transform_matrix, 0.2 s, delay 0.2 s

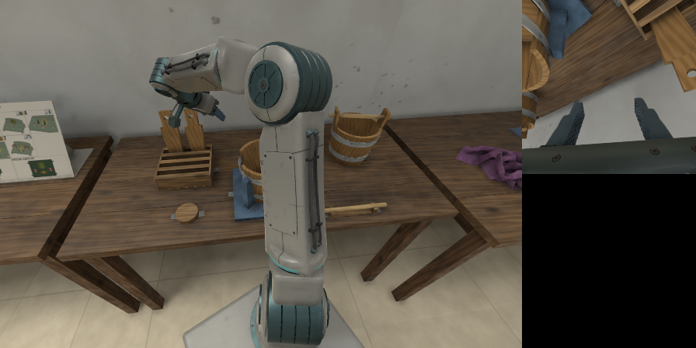R 639 -95 296, 36 -53 -77, 84 54 3, 63. Base. Camera -7 108 678, 60 -36 -71, -52 -85 0
matrix: -0.398 0.844 0.361 0.639 0.660 0.536 -0.526 -0.095 -0.637 0.029 -0.771 0.296; gripper: 0.063
base: 0.000 0.000 0.000

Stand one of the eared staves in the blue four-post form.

matrix: -0.636 0.565 0.526 0.740 0.446 0.825 -0.347 -0.063 -0.630 0.014 -0.776 0.319; gripper: 0.065
